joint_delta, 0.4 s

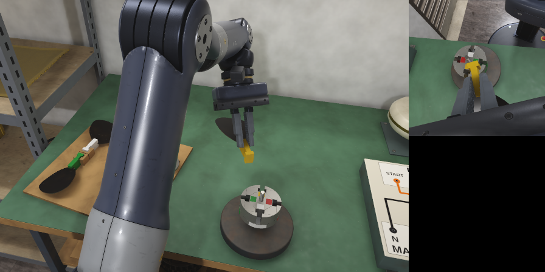R joints -10 41 68 -20 104 -32, 477 -1 207, -44 -42 -79, -69 73 0, 12. Torso joints 508. Base. Camera -50 -201 692, 66 38 -65, 51 -86 2

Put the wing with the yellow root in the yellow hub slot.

R597573418568540622489 B500500500
